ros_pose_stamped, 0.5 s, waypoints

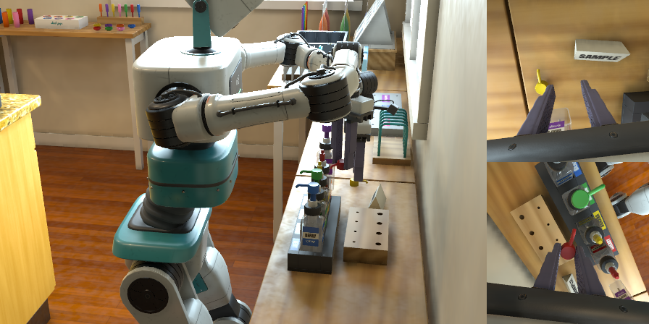R 396 20 200, 0 -1 -100, -76 65 0, 25. L 447 272 64, 0 -1 -100, 1 -100 1, 46. Base. Camera 350 -1473 815, -12 92 -38, 99 12 -2
right_pose: {position: {x: 0.3961, y: 0.0197, z: 0.1999}, orientation: {x: 0.416, y: -0.909, z: 0.003, w: 0.001}}
right_gripper: {position: 0.0247}
left_pose: {position: {x: 0.4475, y: 0.2716, z: 0.0640}, orientation: {x: 1.000, y: 0.004, z: -0.002, w: 0.003}}
left_gripper: {position: 0.0459}
base: {forward: 0.0000, left: 0.0000, turn_left: 0.000}

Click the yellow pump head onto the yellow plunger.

right_pose: {position: {x: 0.3490, y: 0.1104, z: 0.2330}, orientation: {x: 0.027, y: -1.000, z: -0.002, w: 0.000}}
right_gripper: {position: 0.0159}
left_pose: {position: {x: 0.4415, y: 0.3288, z: 0.0408}, orientation: {x: 1.000, y: 0.011, z: 0.001, w: -0.001}}
